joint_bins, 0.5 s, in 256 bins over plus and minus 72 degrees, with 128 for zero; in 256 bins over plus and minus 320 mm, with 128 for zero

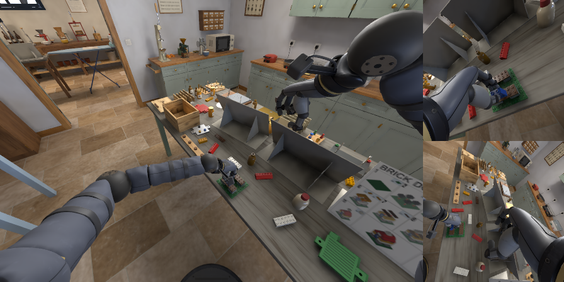R joints 91 54 -53 123 79 -102 55, 461 -205 477, 0 0 -100, 99 13 0, 26, tips 16 18 107, 16 76 108, 6 43 74, -10 40 66, -21 39 60. L joints 58 15 -85 84 46 -47 27, 523 -88 87, -2 -4 -100, -65 76 -2, 10, tips 15 -33 124, 24 -58 126, 6 -60 125, -10 -43 56, -22 -42 51. Torso joints 792. Base. Head 0 43. Camera 133 0 709, 73 0 -68, 0 -100 0

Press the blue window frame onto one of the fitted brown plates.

128 128 128 128 128 128 128 69 128 128 128 128 128 128 128 128 128 128 128 128 128 128 128 126 127 126 127 118 127 136 0 128 128 128 128 128 128 128 128 128 128 128 128 128 128 128 128 128 128 128 128 128
